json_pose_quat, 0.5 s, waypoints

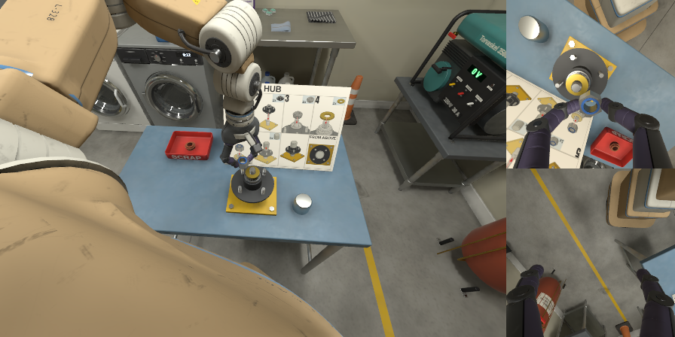R 298 -434 335, 0 0 -100, 0 100 0, 126, tips 0 -74 146, 0 74 147. L 331 263 200, 0 1 -100, -91 42 1, 23, tips 0 20 145, 0 -20 146. Base. Head 36 54. Camera 74 42 629, 48 34 -81, 58 -81 0
{"right": {"position": [0.298, -0.434, 0.335], "rotation": [0.001, 0.000, -1.000, 0.000], "gripper": 0.126, "thumb": [0.000, -0.074, 0.146], "index": [0.000, 0.074, 0.147]}, "left": {"position": [0.331, 0.263, 0.200], "rotation": [0.000, -0.540, 0.842, 0.005], "gripper": 0.023, "thumb": [0.000, 0.020, 0.145], "index": [0.000, -0.020, 0.146]}, "base": [0.000, 0.000, 0.000], "head": [0.622, 0.943]}

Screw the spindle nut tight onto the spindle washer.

{"right": {"rotation": [0.001, 0.000, -1.000, -0.001]}, "left": {"position": [0.349, 0.242, 0.185], "rotation": [-0.001, -0.562, 0.827, 0.000], "gripper": 0.009, "thumb": [0.000, -0.005, 0.133], "index": [0.000, 0.016, 0.127]}}
